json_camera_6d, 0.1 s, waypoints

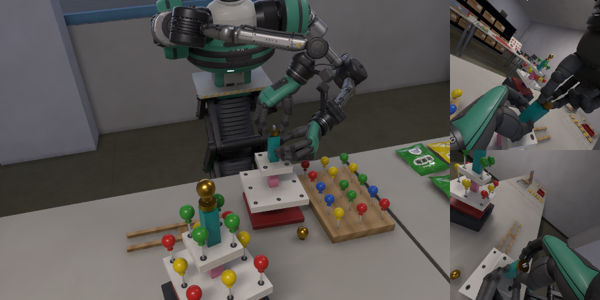R 126 -52 915, 5 83 56, -98 15 -14, 21, tips 14 28 125, 24 63 125, 7 65 125, -10 43 56, -22 42 51. L 141 -5 950, -95 31 2, -16 -55 82, 21, tips 14 -28 124, 23 -63 126, 6 -64 125, -10 -43 56, -22 -42 51. Base. Camera 754, -6 -83 -56
{"right": {"position": [0.126, -0.052, 0.915], "rotation": [0.195, 0.537, -0.820, -0.979, 0.149, -0.136], "gripper": 0.021, "thumb": [0.014, 0.028, 0.125], "index": [0.024, 0.063, 0.125], "middle": [0.007, 0.065, 0.125], "ring": [-0.010, 0.043, 0.056], "little": [-0.022, 0.042, 0.051]}, "left": {"position": [0.141, -0.005, 0.950], "rotation": [-0.259, -0.778, -0.573, -0.162, -0.550, 0.819], "gripper": 0.021, "thumb": [0.014, -0.028, 0.124], "index": [0.023, -0.063, 0.126], "middle": [0.006, -0.064, 0.125], "ring": [-0.010, -0.043, 0.056], "little": [-0.022, -0.042, 0.051]}, "base": [0.000, 0.000, 0.000]}

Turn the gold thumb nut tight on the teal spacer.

{"right": {"position": [0.125, -0.052, 0.915], "rotation": [0.299, 0.524, -0.798, -0.953, 0.210, -0.219], "gripper": 0.023, "thumb": [0.014, 0.027, 0.125], "index": [0.024, 0.065, 0.125], "middle": [0.007, 0.067, 0.125], "ring": [-0.010, 0.043, 0.056], "little": [-0.022, 0.042, 0.051]}, "left": {"position": [0.143, -0.004, 0.950], "rotation": [-0.260, -0.777, -0.573, -0.164, -0.549, 0.819], "gripper": 0.006, "thumb": [0.015, -0.049, 0.118], "index": [0.021, -0.048, 0.121], "middle": [0.005, -0.055, 0.121], "ring": [-0.011, -0.042, 0.056], "little": [-0.021, -0.041, 0.051]}, "base": [0.000, 0.000, 0.000]}
